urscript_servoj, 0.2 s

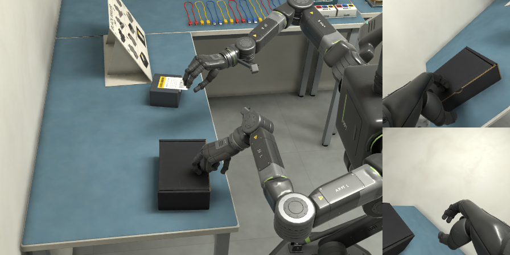R joints 130 66 -128 119 5 -20 98, 558 -201 235, 63 33 -71, 63 33 71, 30, tips 15 25 124, 23 70 126, 6 69 125, -10 40 66, -21 39 60. L joints 85 26 -80 112 41 -92 79, 509 40 90, 11 1 -99, -99 0 -11, 59, tips 15 -9 124, 23 -83 125, 6 -83 125, -10 -40 65, -22 -39 60. Torso joints 249. Base. Camera 630 1132 1175, -4 -77 -64, -100 4 1
servoj([2.2768, 1.1555, -2.2323, 2.0791, 0.0805, -0.3431, 1.7181]) # right
rq_move(177) # right
set_thumb([0.015, 0.025, 0.124]) # right
set_index([0.023, 0.070, 0.126]) # right
set_middle([0.006, 0.069, 0.125]) # right
set_ring([-0.010, 0.040, 0.066]) # right
set_little([-0.021, 0.039, 0.060]) # right
servoj([1.4835, 0.4615, -1.3878, 1.9492, 0.7183, -1.6129, 1.3822]) # left
rq_move(99) # left
set_thumb([0.015, -0.009, 0.124]) # left
set_index([0.023, -0.083, 0.125]) # left
set_middle([0.006, -0.083, 0.125]) # left
set_ring([-0.010, -0.040, 0.065]) # left
set_little([-0.022, -0.039, 0.060]) # left
set_torso([0.249])
set_base([0.000, 0.000, 0.0000])

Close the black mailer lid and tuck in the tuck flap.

servoj([2.2820, 1.1563, -2.2354, 2.0814, 0.0847, -0.3434, 1.7154]) # right
rq_move(174) # right
set_thumb([0.015, 0.024, 0.124]) # right
set_middle([0.006, 0.070, 0.126]) # right
set_ring([-0.010, 0.041, 0.065]) # right
servoj([1.4801, 0.4620, -1.3900, 1.9503, 0.7150, -1.6112, 1.3847]) # left
rq_move(100) # left
set_middle([0.006, -0.080, 0.125]) # left
set_ring([-0.010, -0.039, 0.065]) # left
